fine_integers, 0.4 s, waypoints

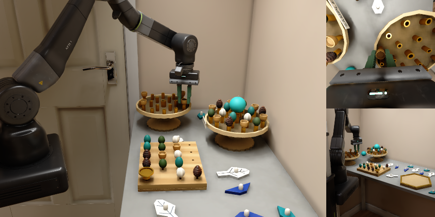R 657 86 127, 0 0 -100, -81 59 0, 24. Base. Camera 149 -915 559, 35 85 -39, 92 -39 -1
65664,8608,12699,-14217,27963,11,2438,0,0,0

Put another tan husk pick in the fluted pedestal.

65666,8609,12705,-14200,28048,-33,3938,-28,43,1
